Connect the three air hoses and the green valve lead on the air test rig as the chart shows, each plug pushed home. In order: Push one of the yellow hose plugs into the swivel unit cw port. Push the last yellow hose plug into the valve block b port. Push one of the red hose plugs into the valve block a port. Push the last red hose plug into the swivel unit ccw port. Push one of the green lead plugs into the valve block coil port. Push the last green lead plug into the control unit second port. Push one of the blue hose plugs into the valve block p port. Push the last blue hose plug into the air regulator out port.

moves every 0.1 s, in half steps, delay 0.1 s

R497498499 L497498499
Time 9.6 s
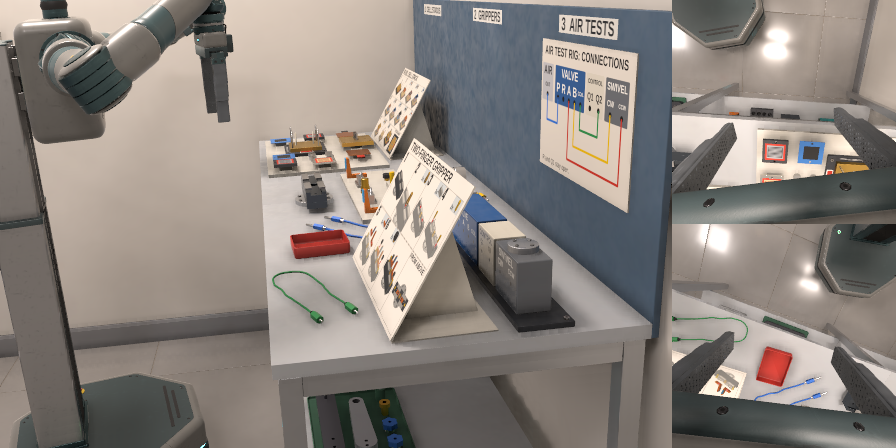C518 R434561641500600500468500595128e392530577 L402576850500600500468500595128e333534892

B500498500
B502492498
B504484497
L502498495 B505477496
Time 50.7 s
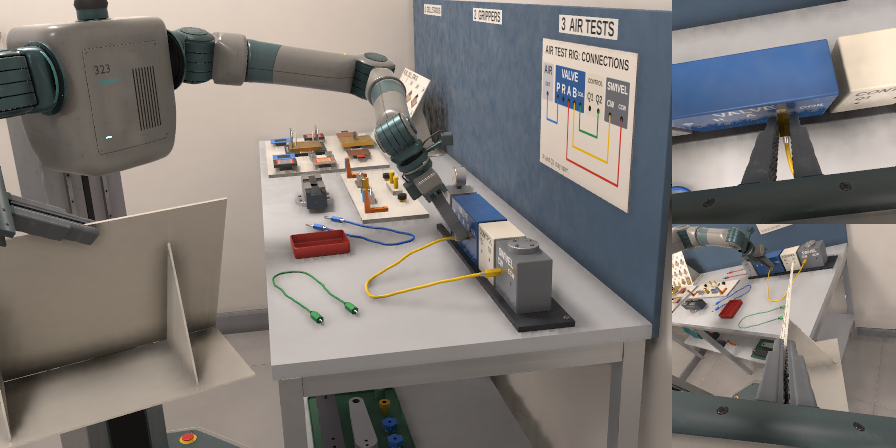C518 R416571481561549562539550423003e303530484 L561630623550586505510500401015e518551702

hold
hold
L496490502
L492474502e504484498
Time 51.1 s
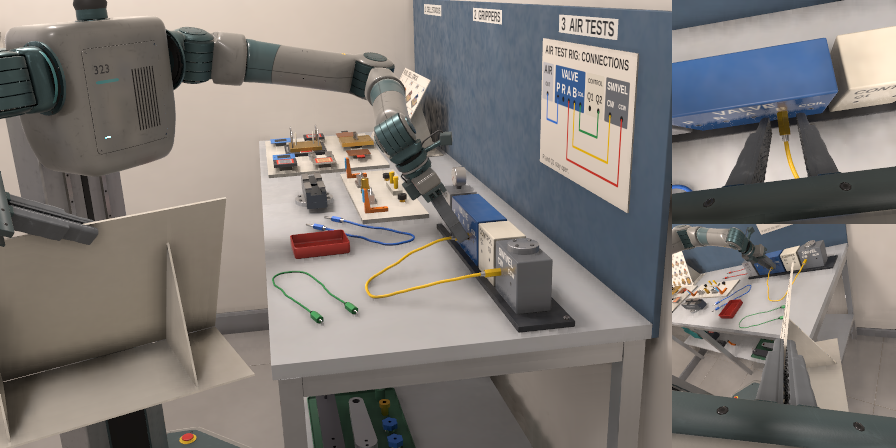C518 R416570481561549562539550423003e303530484 L561630623550586505510500401034e518551702

L487448506500498500500e504472505
L485420514500492500500e505458511
L484400527498484501500
L490384545500476500500
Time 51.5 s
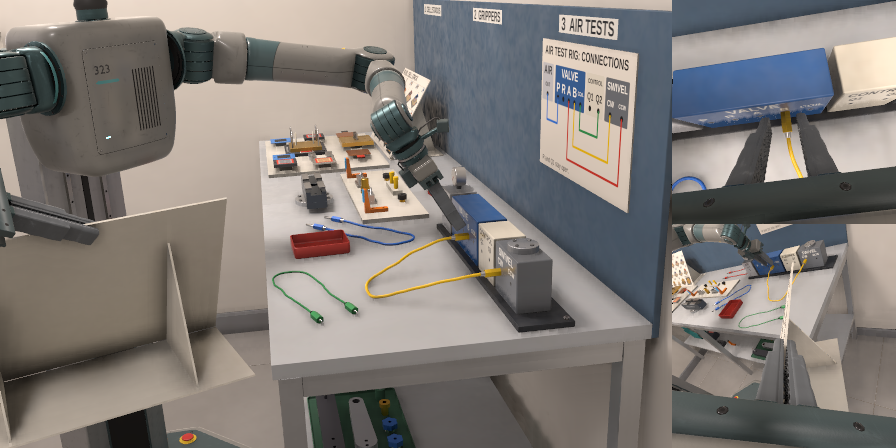C518 R416571481561549562539550423003e303530484 L559621624550586506513500401034e519547703

L496380560500468500500
L499380572501462502500
L503386585501458502500
L504398600501456502500
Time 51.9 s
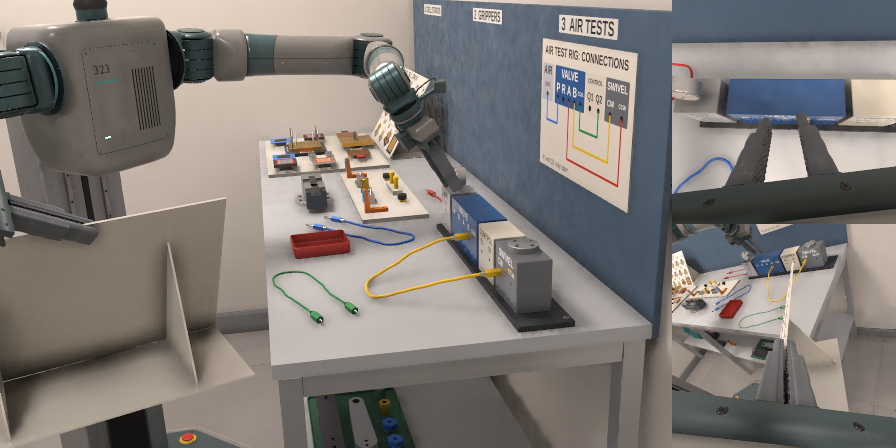C518 R416570481561549562539550423003e303530484 L558602633548586514530499405034e519539707

Re505500497 L505414615500454500500e485460552
L504434629500454500500
L504452638500454500500
L504468642501456502500
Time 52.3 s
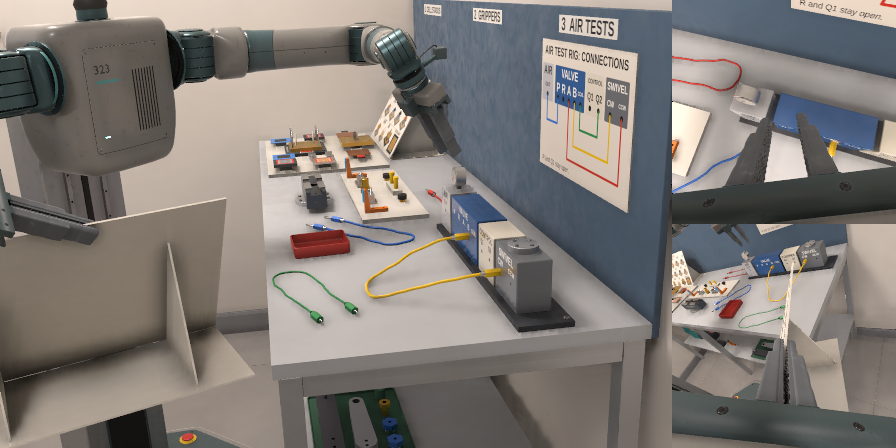C518 R416571481561549562539550423003e303530484 L559588651543587526553499415034e516533716

L505480644501458502500
L505490644503460501500
L504496647502460499500
L504498647502460499500
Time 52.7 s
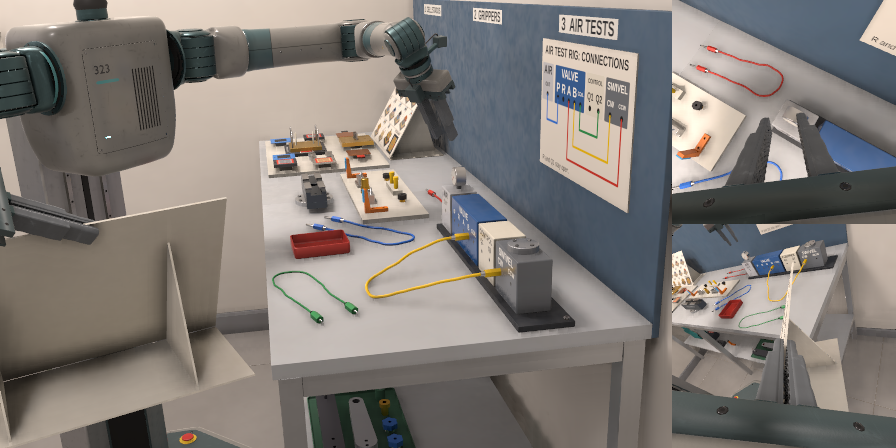C518 R416570481561549562539550423003e303530484 L560585674535587535571500430034e510531730

L503500645500460500500
L503502645500460500500
L502510643500460500500
L501520641500458500500
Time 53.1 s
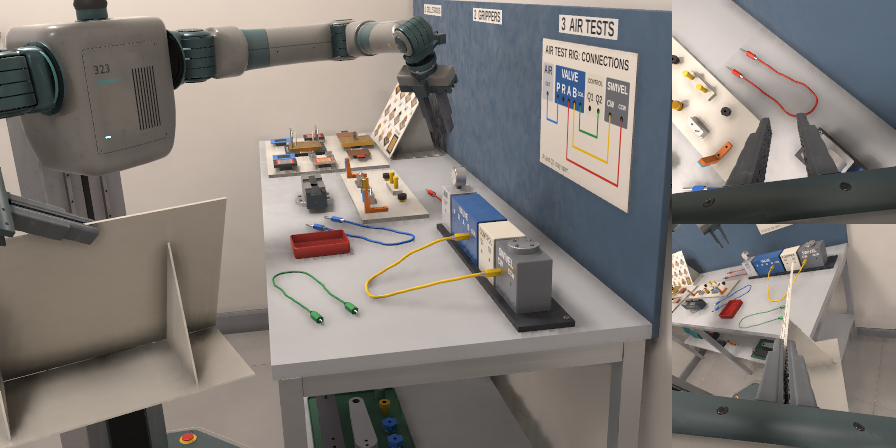C518 R416570481561549562539550423003e303530484 L561585698526587542585500448034e503532742

L502534637502456499500
L503550630502454499500
L501568617502454499500
L499586605500456500500
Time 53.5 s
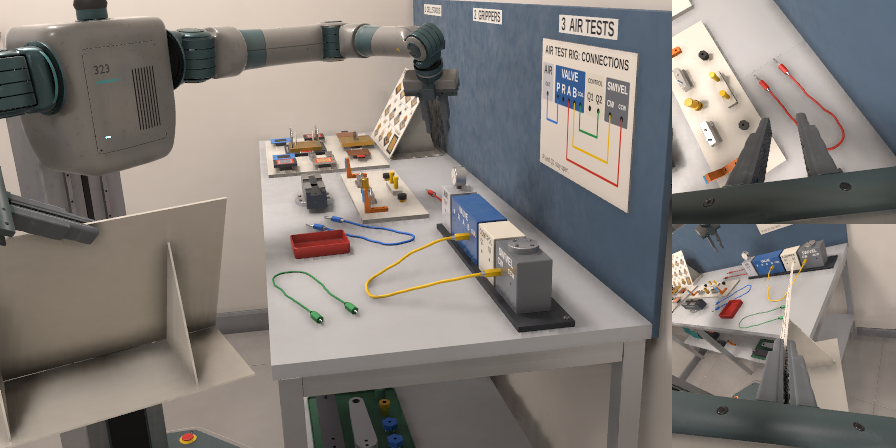C518 R416570481561549562539550423003e303530484 L561592720514587548596500471034e496532751

L498602588500458500500e496510506
L496614575500460500500
L495618569500460500500
L496616571499460498500
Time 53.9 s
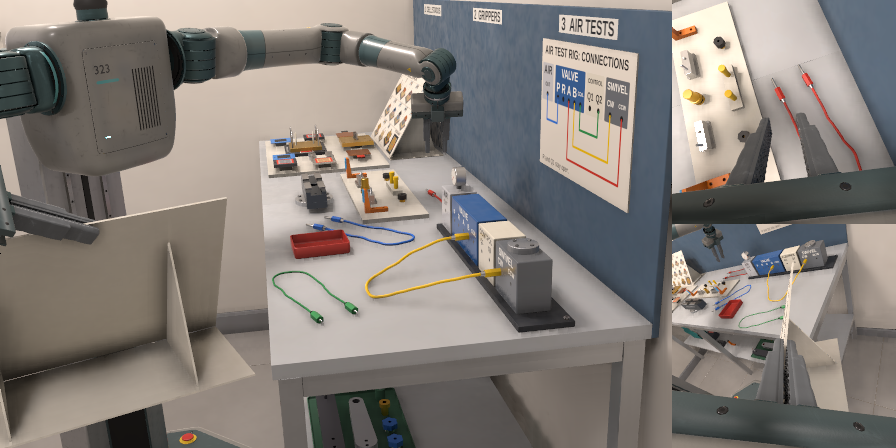C518 R416570481561549562539550423003e303530484 L561609734502587550600501495034e494534753

L496606575499462498500
L497590581501464497500
L497568577501470497500
L498546565499476498500
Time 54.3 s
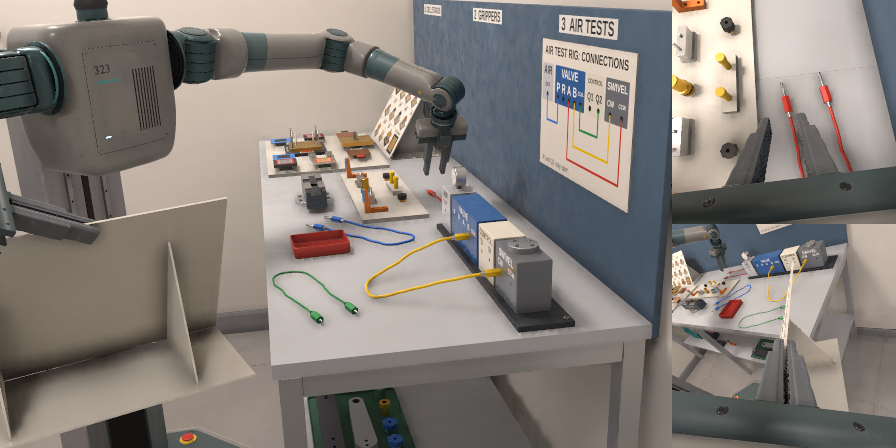C518 R416570481561549562539550423003e303530484 L561626746491587549598501517034e496538751

L498526543499486498500
L499510525
hold
hold
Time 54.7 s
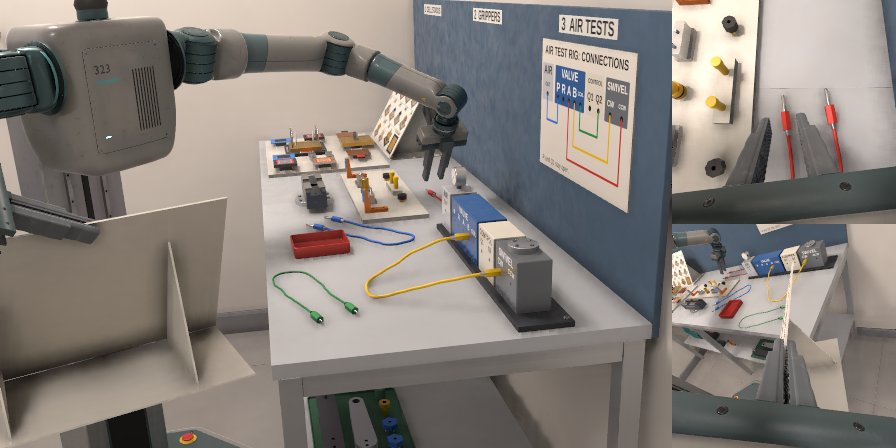C518 R416570481561549562539550423003e303530484 L561631754487587548597500526034e496540750

L498498501500500500500
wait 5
L497500499
hold
hold
hold
L498512510
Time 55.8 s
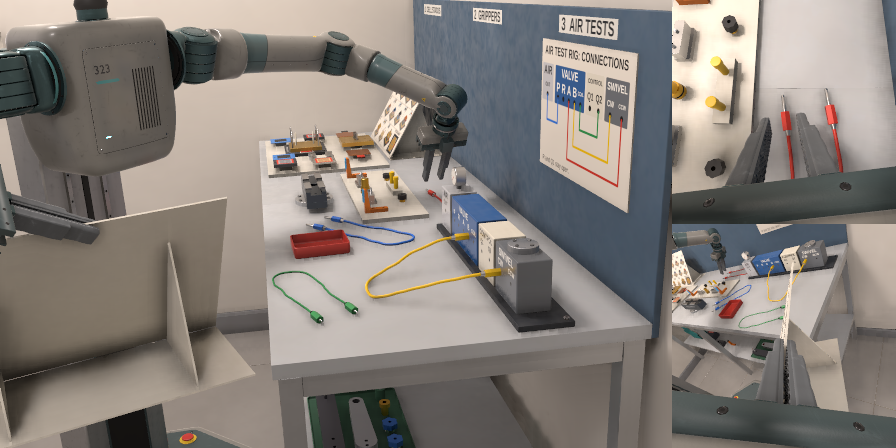C518 R416570481561549562539550423003e303530484 L561631753487587548597500526034e496540750

L497528517500498500500
L496544520
L496552515
L495550509
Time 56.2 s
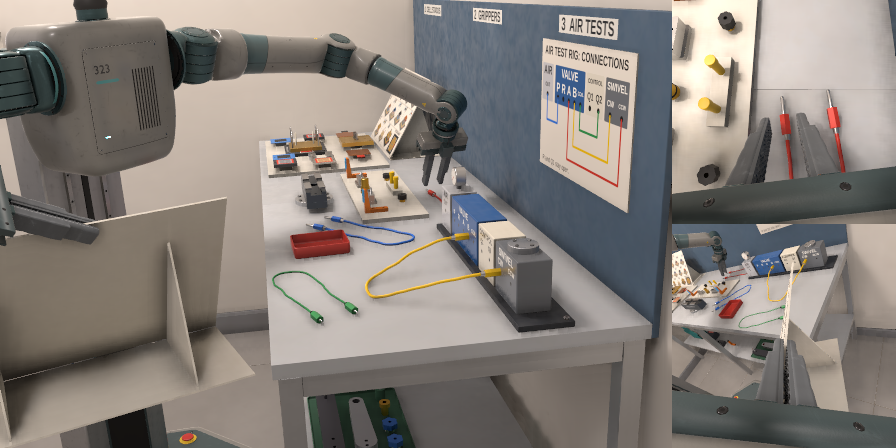C518 R416570481561549562539550423003e303530484 L561636755487587548596500526034e497542749

L498542505
L498526501
L498512501
hold
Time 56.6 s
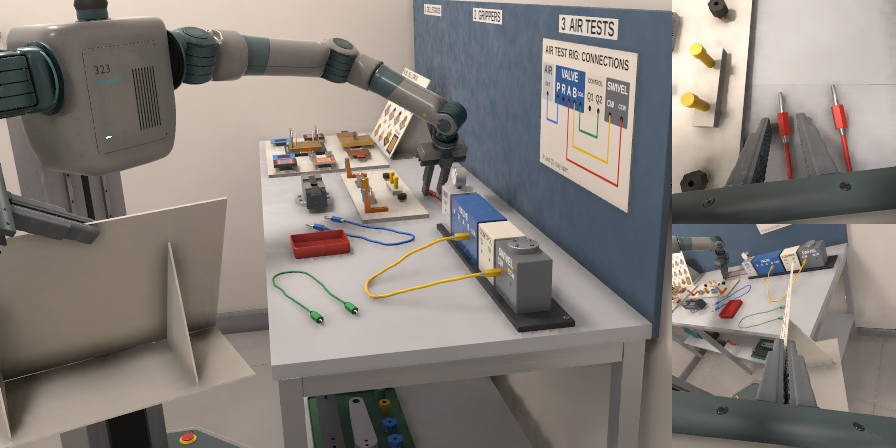C518 R416570481561549562539550423003e303530484 L561643756487587548596500526034e498545747

hold
hold
L499498503500500500466
hold
hold
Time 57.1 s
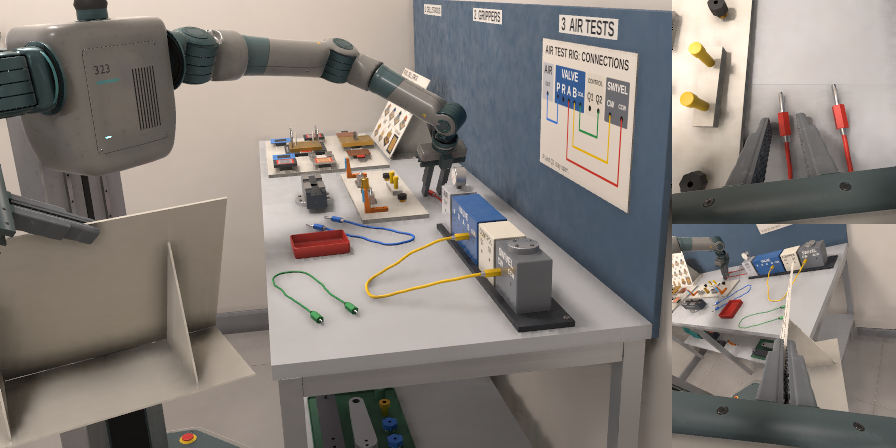C518 R416570481561549562539550423003e303530484 L561643756487587548596500526030e498545747

hold
L497496499
L497482499
L497462495500502500500
L499438479500512500500
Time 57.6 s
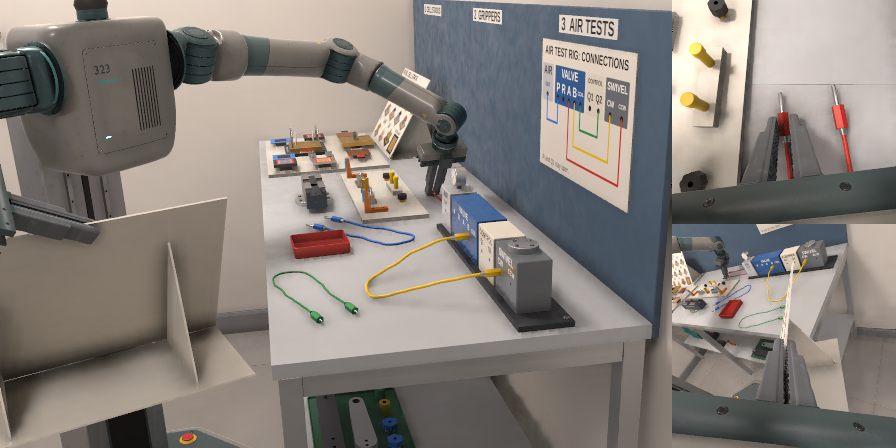C518 R416570481561549562539550423003e303530484 L561642756487587548596500526015e498545747

L497418457500522500500
L496406437500530500500
L497398424500536500500
L492396415501540502500
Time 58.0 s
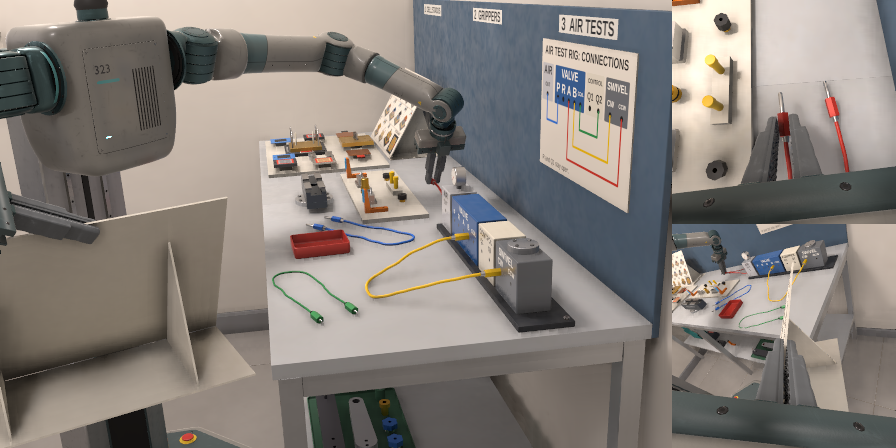C518 R416570481561549562539550423003e303530484 L561629749493587549599500514015e494539753

L488400410501542502500
L483406404501544502500
L476414400500546500500
L469424395500546500500
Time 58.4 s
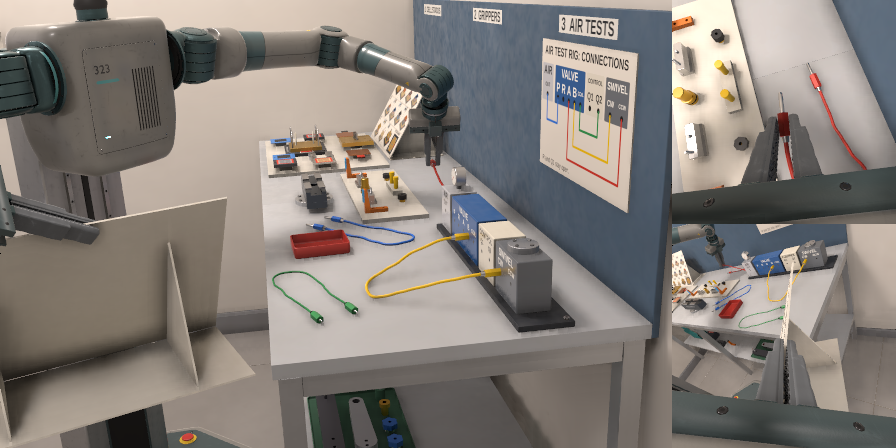C518 R416570481561549562539550423003e303530484 L559615736504586550600500493015e492536754

L463434391500546500500e510486493
L459446387501546502500
L459454382501546502500
L461464377499546503500
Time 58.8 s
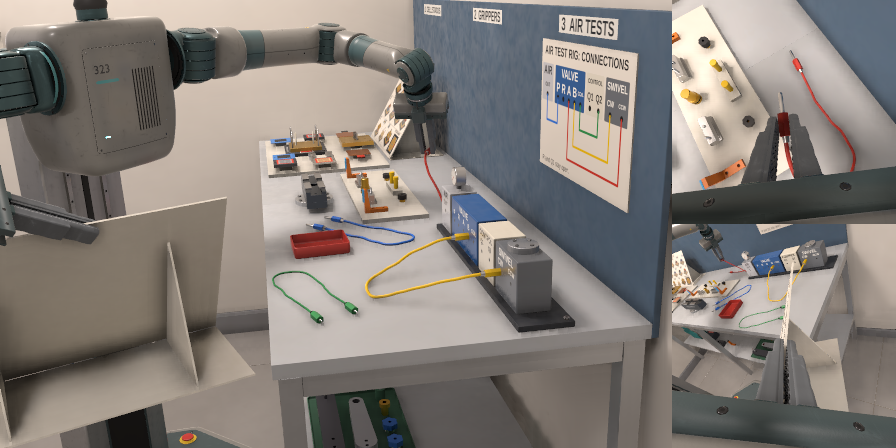C518 R416570481561549562539550423003e303530484 L554603718517586548594499466015e493534754

L465472372499546503500
L472480367498546501500
L477488365498544501500e551504435
L483496364498544501500e555500425
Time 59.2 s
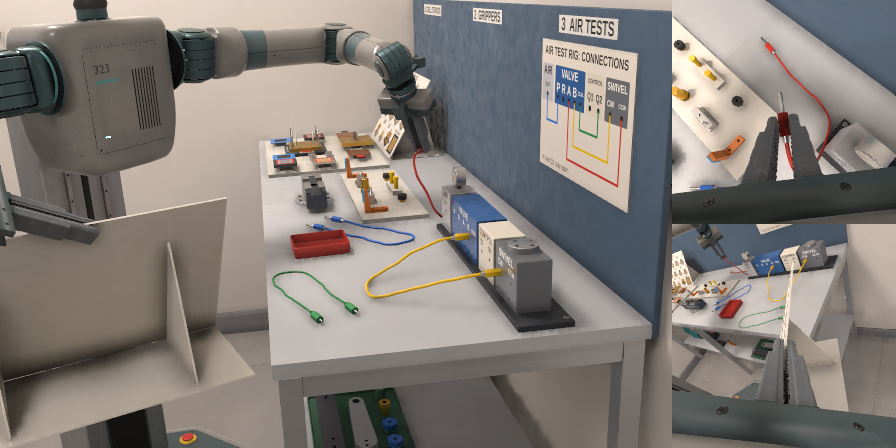C518 R416570481561549562539550423003e303530484 L549598697529586542582500443015e498534748

L488504364500542500500e556504418
L491512362500542500500
L494518363498542501500
L495528365498544501500
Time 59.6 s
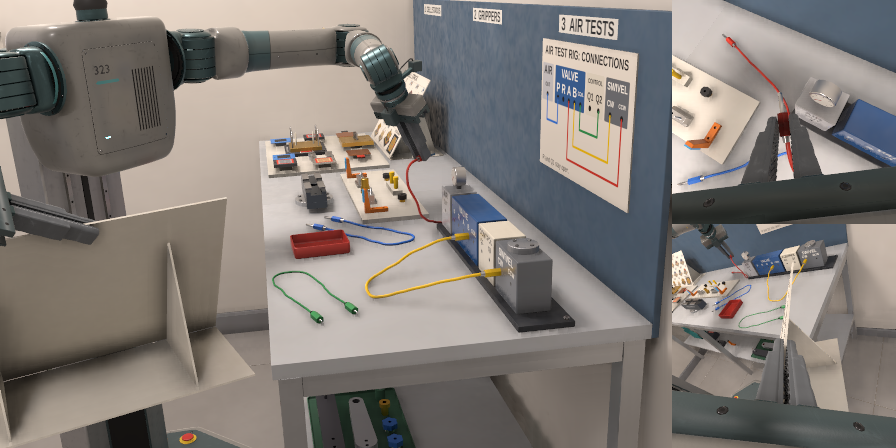C518 R416570481561549562539550423003e303530484 L547598674538586534566501425015e507535735

L497536368498546501500
L499548378498548501500
L501558386498548501500e525526432
L502568399498548501500e519528442
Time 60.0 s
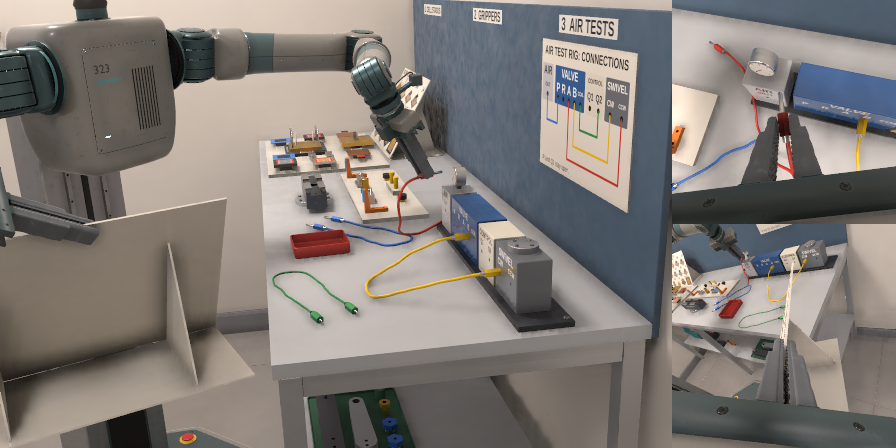C518 R416571481561549562539550423003e303530484 L546604652545586523545501411015e514539721

L503576410498546501500e514530451
L508580425498540501500e509536463
L510582442498532501500e505538469
L512572465497522499500e501532479
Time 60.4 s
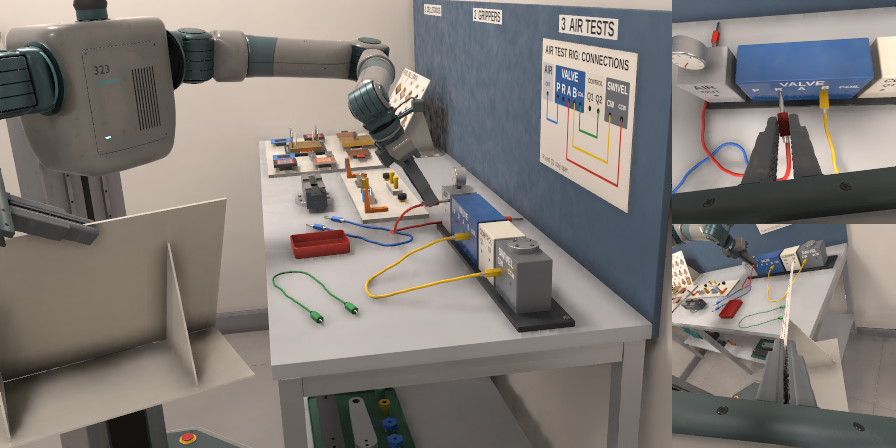C518 R416571481561549562539550423003e303530484 L547616636548587511520501402015e517543712

L510556484497512499500
L507534497
hold
hold
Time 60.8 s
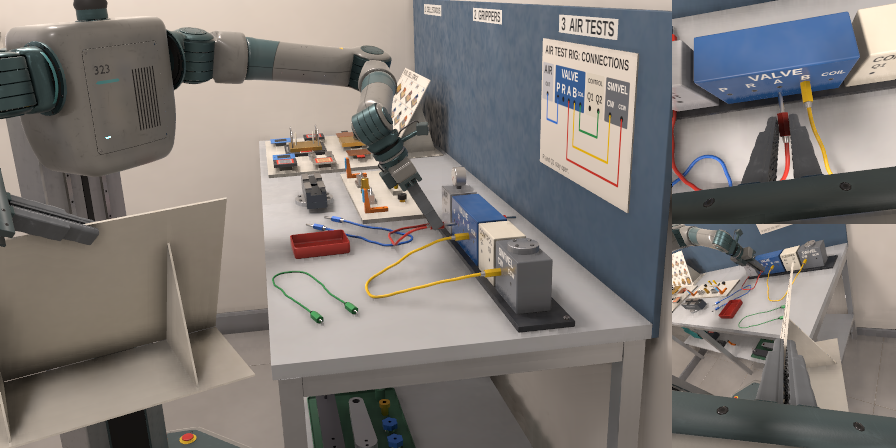C518 R416571481561549562539550423003e303530484 L549626631549587506511501401015e517548710

L500500504
hold
hold
hold
hold
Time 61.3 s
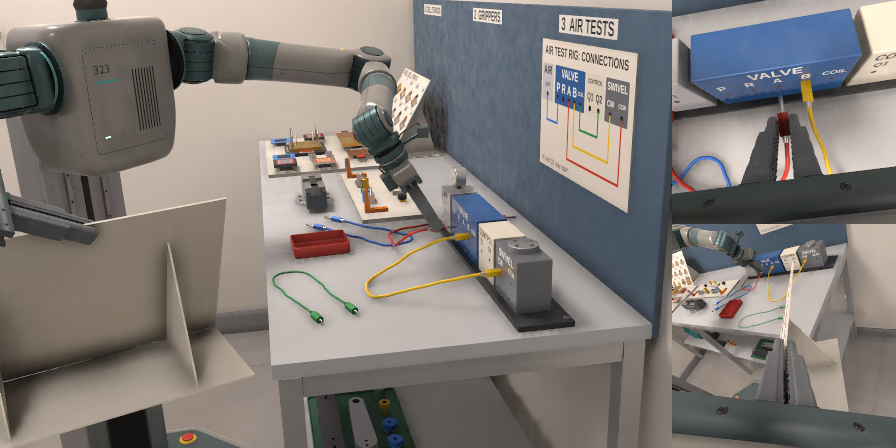C518 R416571481561549562539550423003e303530484 L549627631549587506511500401015e517548710

L500498504
hold
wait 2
L506508504
L513516505
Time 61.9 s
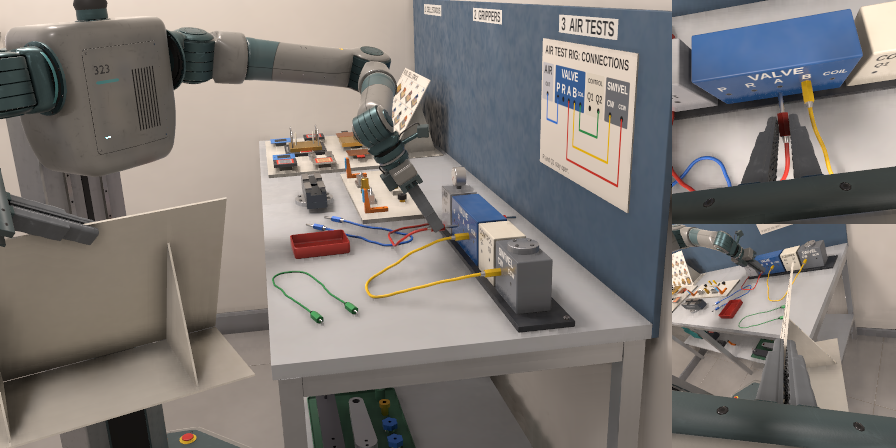C518 R416571481561549562539550423003e303530484 L549627631549587506511500401015e517548710

L518518505498502501500
L520514506
L520508506
L522502505
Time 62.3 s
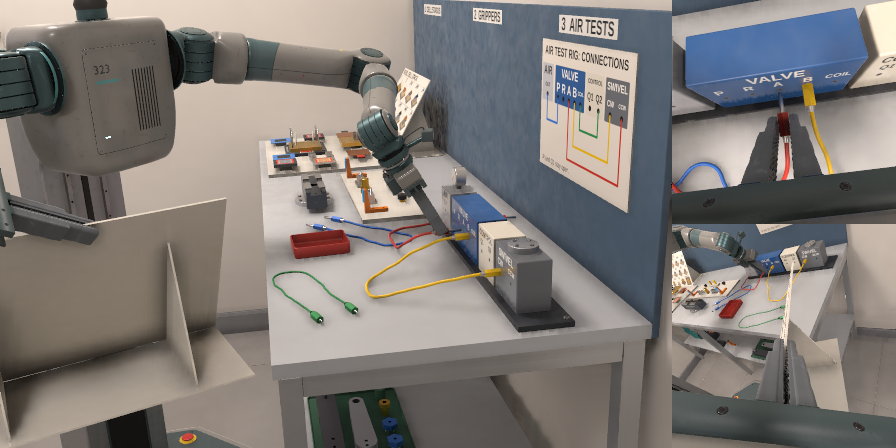C518 R416571481561549562539550423003e303530484 L552629631549587505510500401015e517549711

L523500507
L530500508
L530500508
L532500507
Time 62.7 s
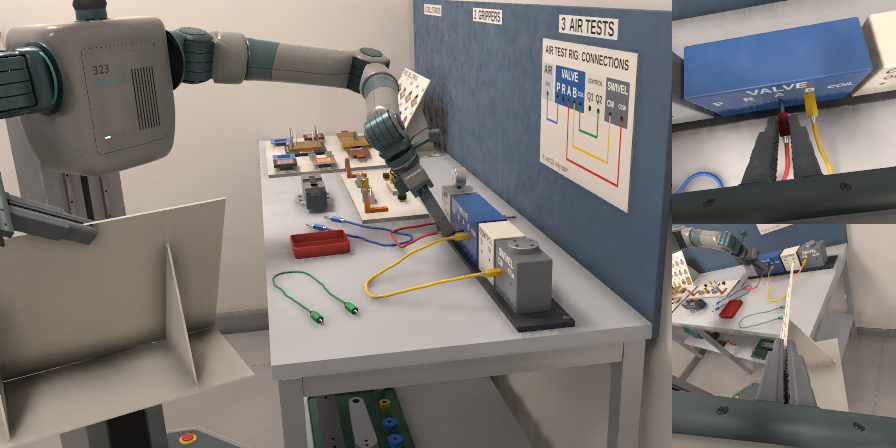C518 R416570481561549562539550423003e303530484 L555630632549587505510500401015e516549711

L532500507
L535500508
hold
hold
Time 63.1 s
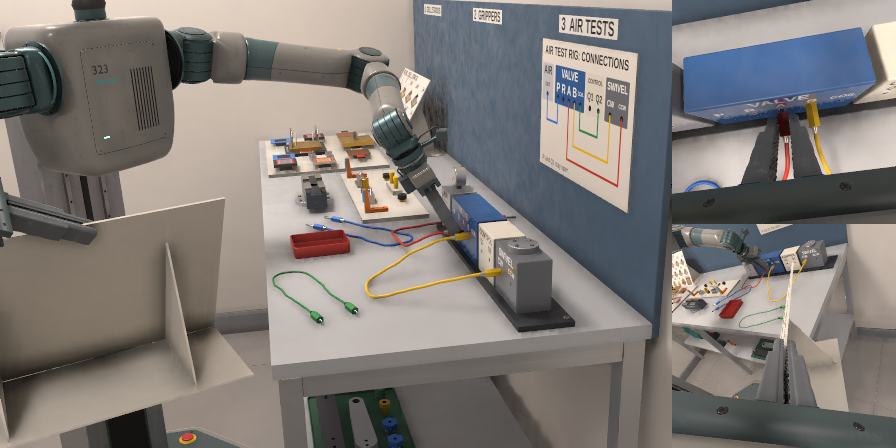C518 R416570481561549562539550423003e303530484 L559630632548588505510500400015e516549711

L509500505
L504500505
L500500504
L495500504
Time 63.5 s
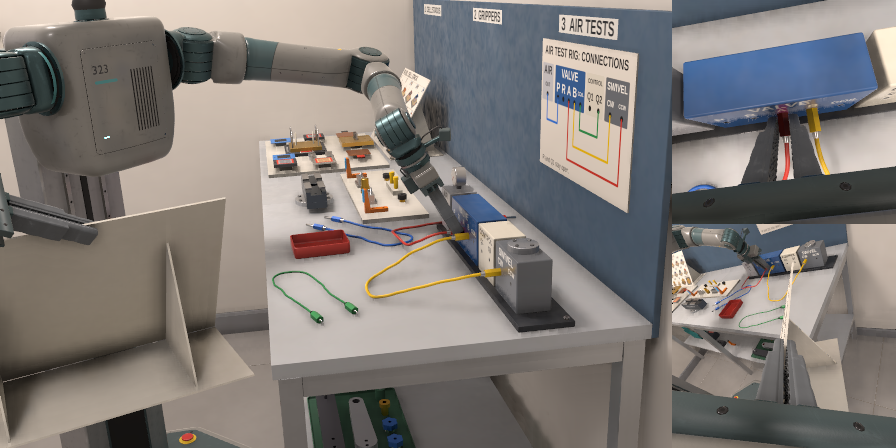C518 R416571481561549562539550423003e303530484 L560630632548588505510500400015e516549711

L495500503
hold
hold
L495500504500500500519
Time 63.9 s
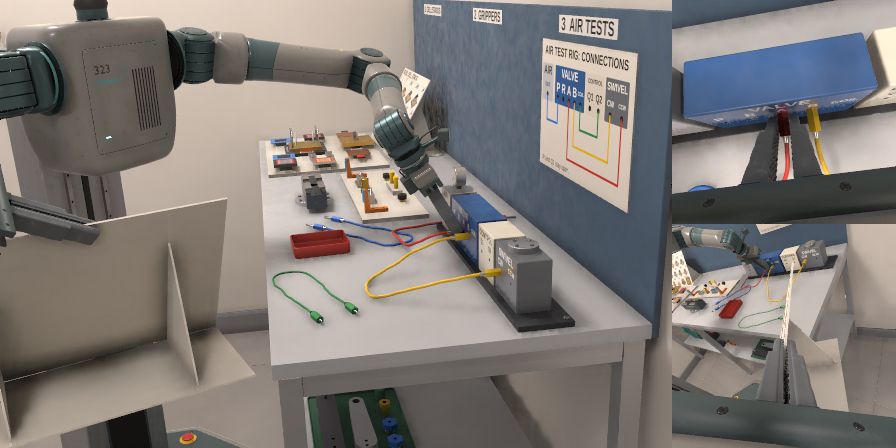C518 R416571481561549562539550423003e303530484 L560630632549587505510500401015e516549711

hold
hold
hold
L498496501
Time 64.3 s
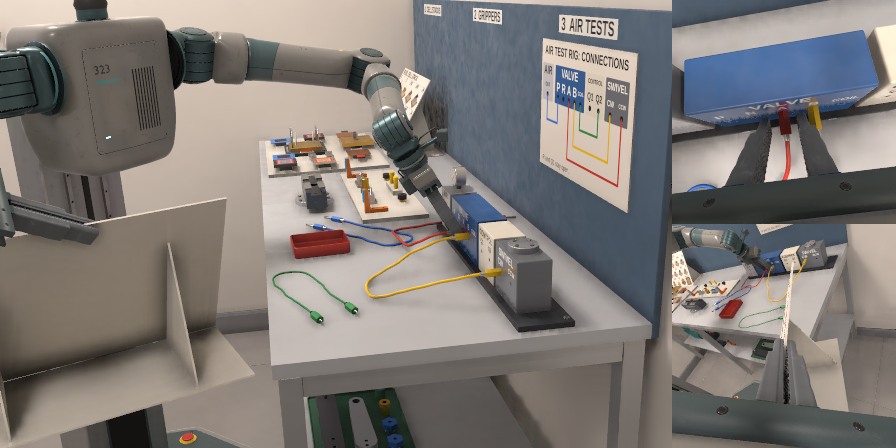C518 R416570481561549562539550423003e303530484 L559630633549587505510500401034e516549711

L494480501
L489458501
L484428503500498500500e504464505
L481402507499498503500
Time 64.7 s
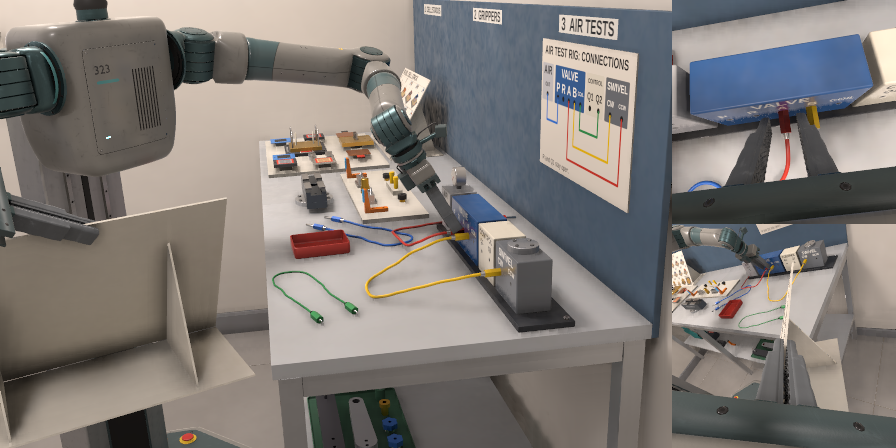C518 R416571481561549562539550423003e303530484 L558626632549587505510500401034e516548712

L489384519500496504500
L503378534501494506500
L531394560501492506500
L557416581499490507500
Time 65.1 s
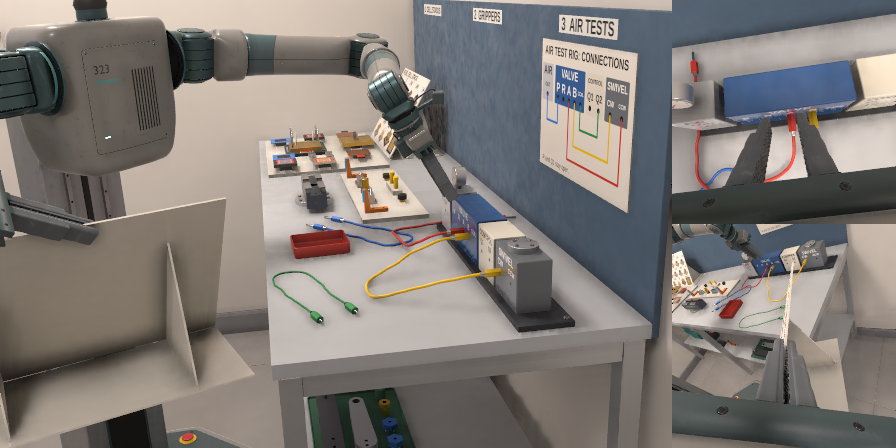C518 R416571481561549562539550423003e303530484 L557608635547588506512500401034e516540715

L576440599499490507500e478466560
L586454605498492505500e475474559
L590462608498492505500e479478548
L592468609498492505500
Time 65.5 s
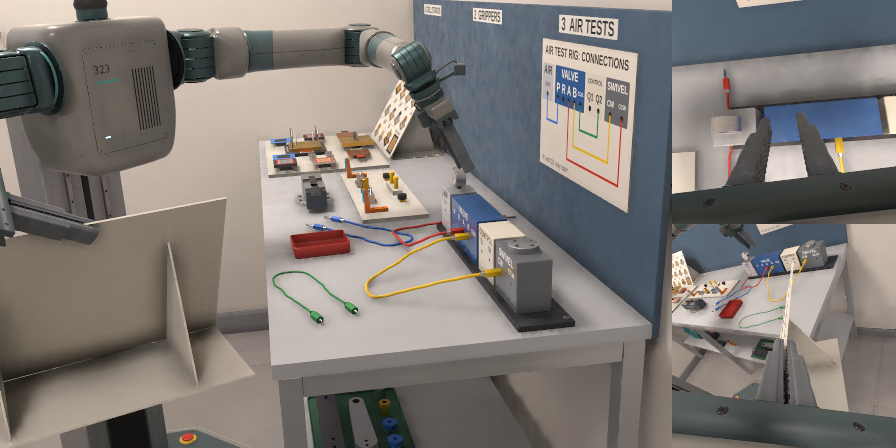C518 R416570481561549562539550423003e303530484 L570598651544590508517500402034e513534725

L591476611498492505500
L588488613499494507500
L577514614500496509500
L564542614498496510500
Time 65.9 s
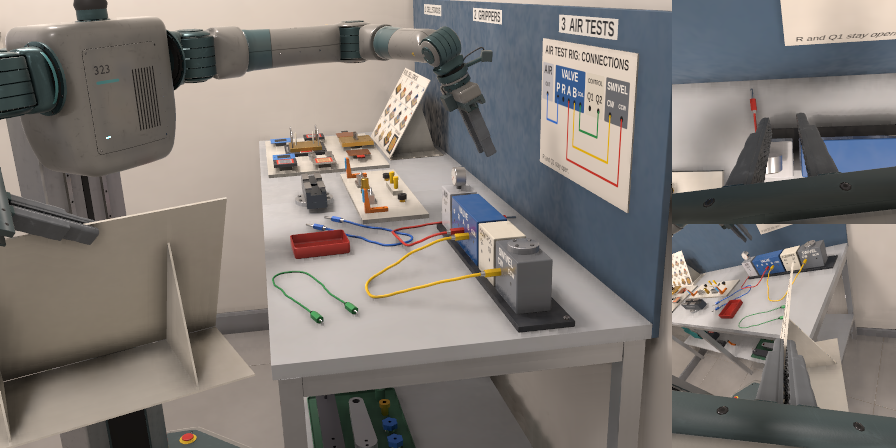C518 R416570481561549562539550423003e303530484 L585595668539592509521500402034e509532732

L546572604497498512500
L534590593497498512500
L521604572496500511500e500526500
L514610551497500508500e505528491
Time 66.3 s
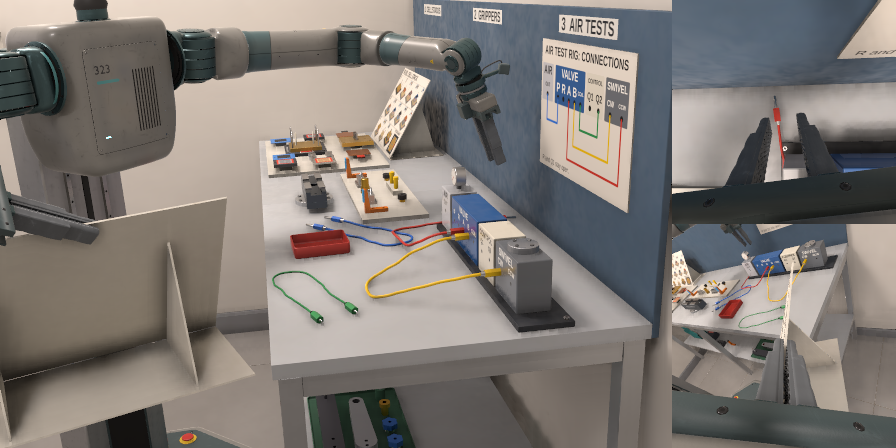C518 R416570481561549562539550423003e303530484 L593607685532595508523500403034e507535735

L508610530499500507500
L504602513498500505500
L503586505
L501564502
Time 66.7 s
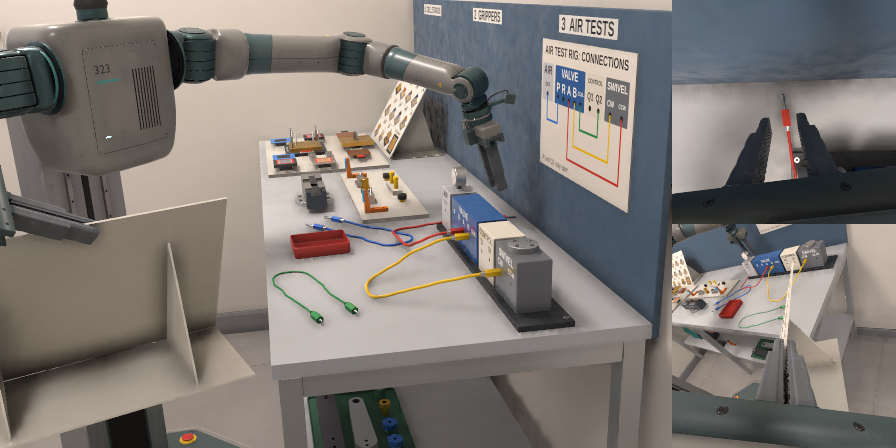C518 R416570481561549562539550423003e303530484 L595625690527596507523500403034e508540734

L499538503500500500500
hold
hold
hold
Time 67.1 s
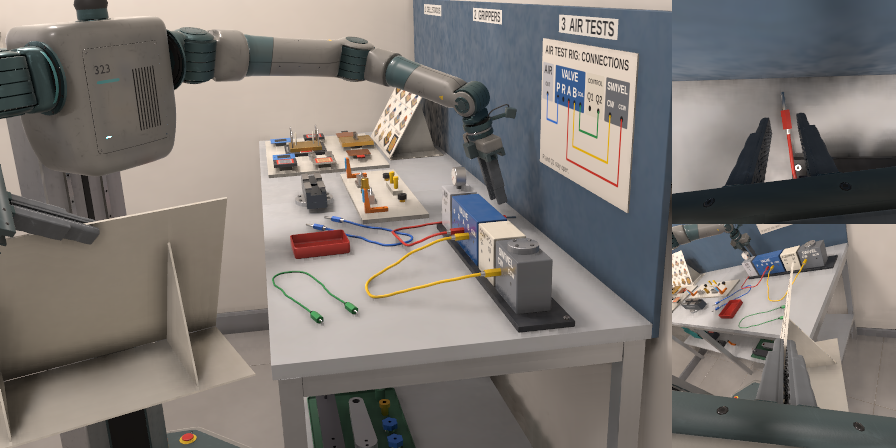C518 R416570481561549562539550423003e303530484 L595631690527596507523500403034e508543732

hold
hold
hold
L499498498
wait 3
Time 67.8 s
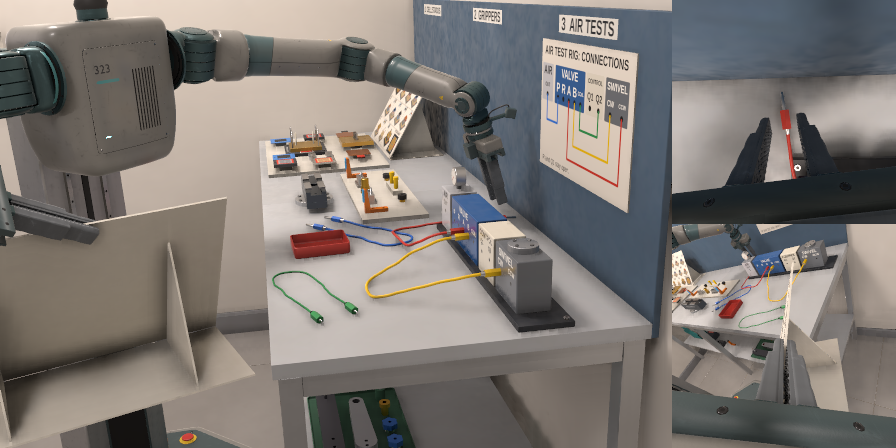C518 R416570481561549562539550423003e303530484 L595631690527596507523500403034e509543732

hold
L498516501498498501500
L500534500497496504500
L501550502
L501554502
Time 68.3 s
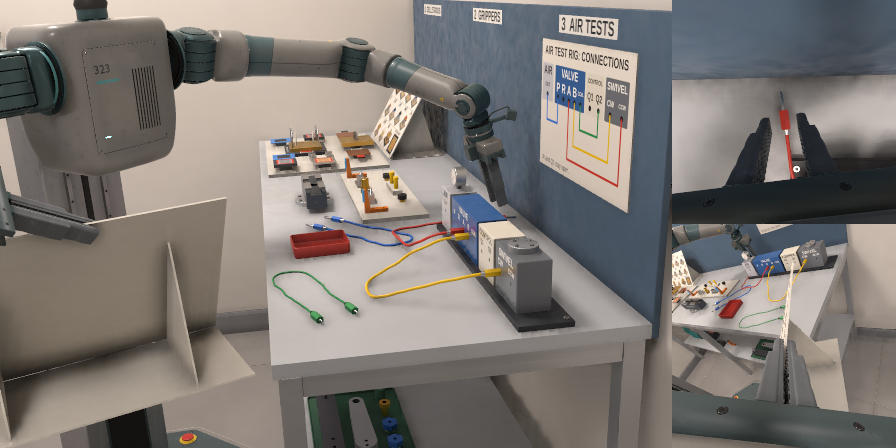C518 R416570481561549562539550423003e303530484 L595633689526596506524500403034e509544731

L499550503
L498540501
L498526501
hold
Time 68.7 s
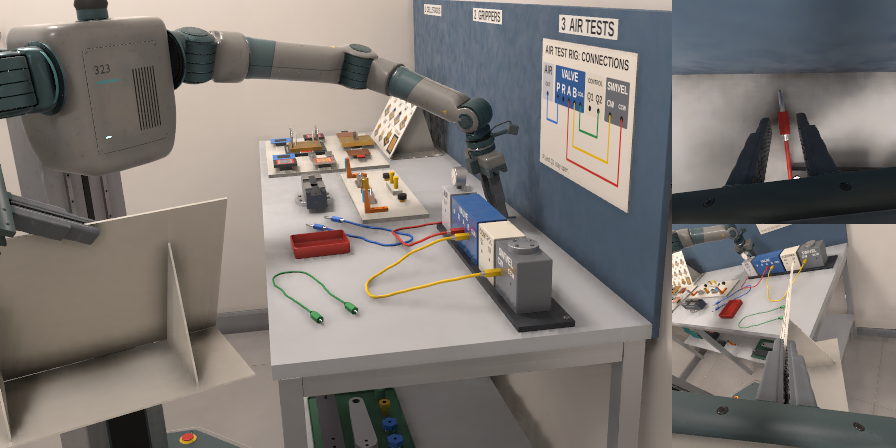C518 R416570481561549562539550423003e303530484 L595642689525597506524500403034e510548728

hold
hold
hold
L499498503500498500466
hold
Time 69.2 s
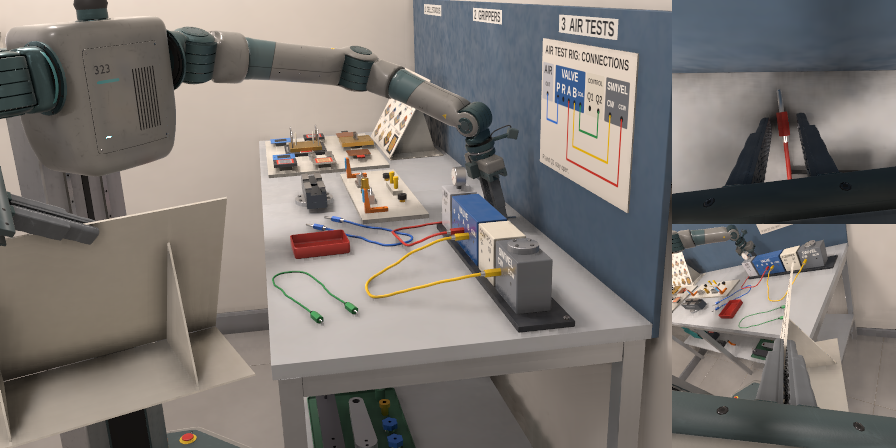C518 R416570481561549562539550423003e303530484 L595644689525597506524500403033e510549727

hold
L498498501500500500500
L498494501
L498478501
L498456501
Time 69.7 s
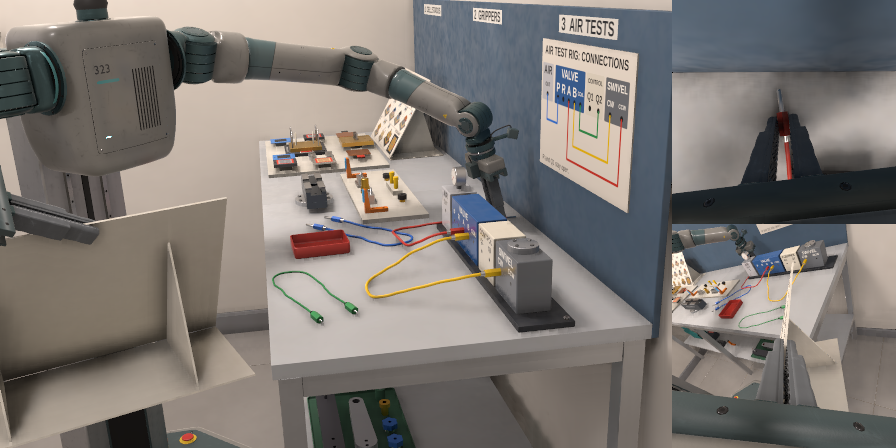C518 R416570481561549562539550423003e303530484 L595644689525597506525500403015e510548727

L495424503501500497500
L490396503502502495500
L483374502503502492500e484446541
L475364499503504492500
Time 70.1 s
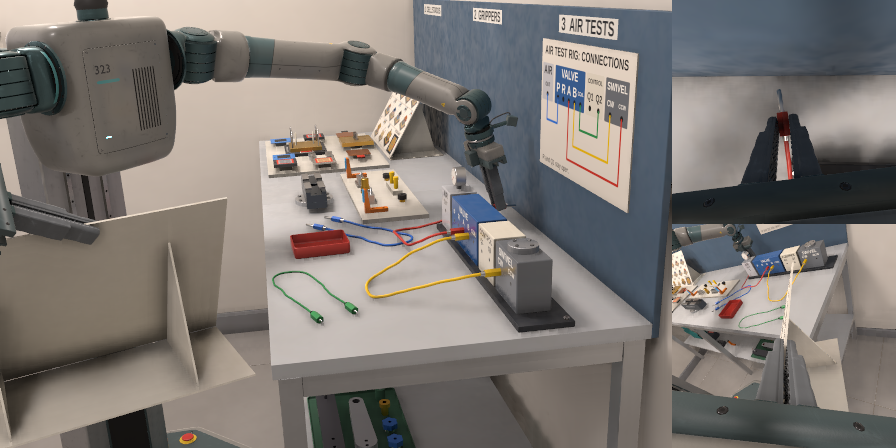C518 R416570481561549562539550423003e303530484 L595634689527596507525500403015e509544731

L459366493503504492500
L442372486502506490500
L425382478502508490500
L411390472502510490500
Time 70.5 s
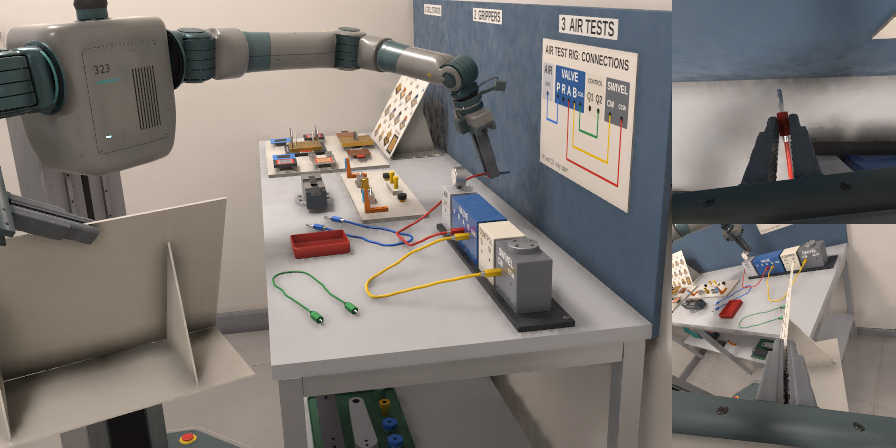C518 R416570481561549562539550423003e303530484 L589612688532594507522500403015e504536740

L402400463503510492500
L398410454501510493500
L400426435502510495500
L404442415501510497500
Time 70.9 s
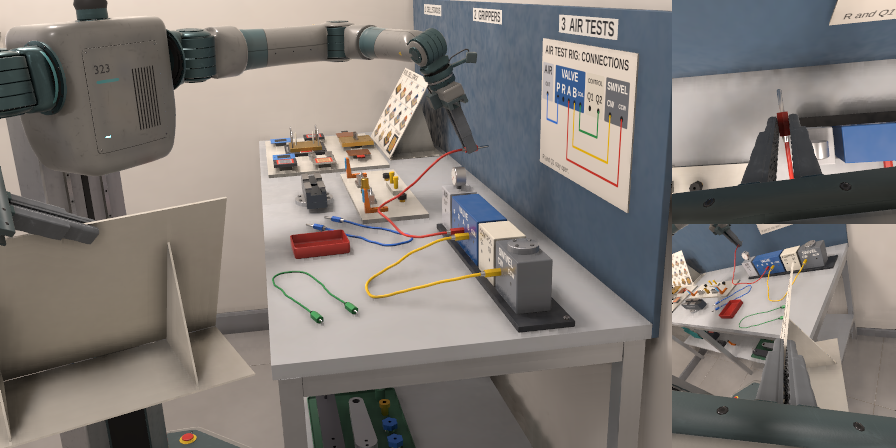C518 R416570481561549562539550423003e303530484 L574595682538592507517500401015e499532747

L412466396501508502500e536490456
L423484382e552492433
L437502373498504505500e561496411
L446514369499502507500e566502397
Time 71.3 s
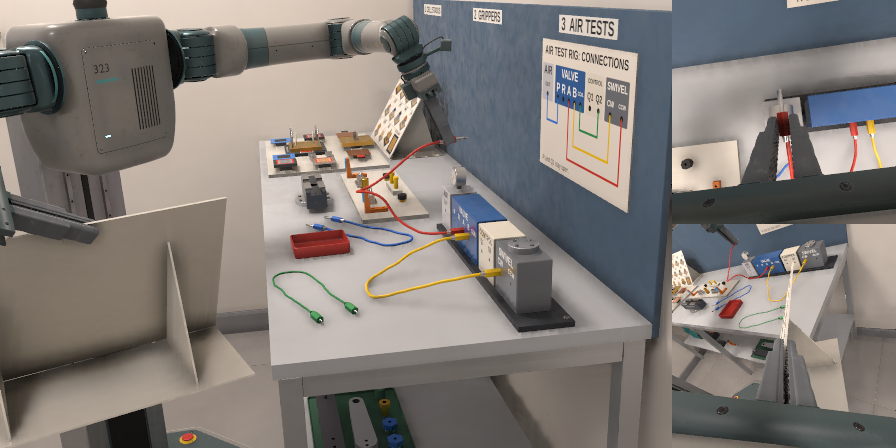C518 R416570481561549562539550423003e303529484 L560588667540592505512500401015e502530743

L451520366499502507500e563504387
L455524364499500507500e560506380
L459526364499500507500
L465530364498500505500
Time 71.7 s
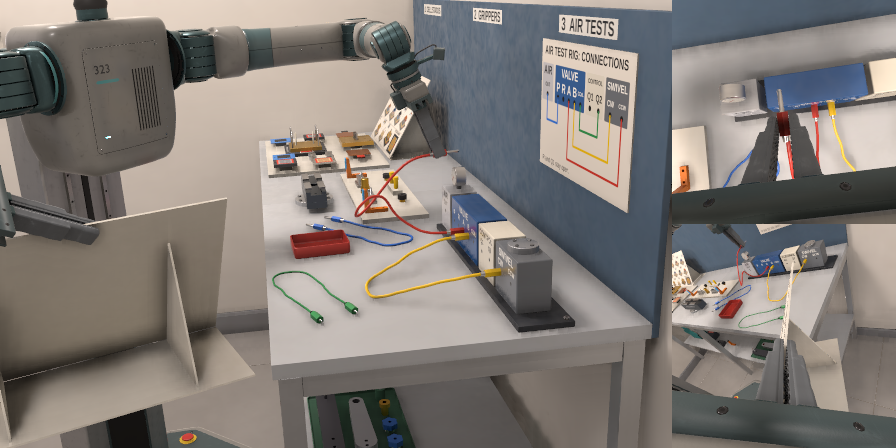C518 R416571481561549562539550423003e303530484 L552591645537593505512501401015e513531726

L473532365498500505500
L481536363
L490538363497500504500
L497540364e519518364
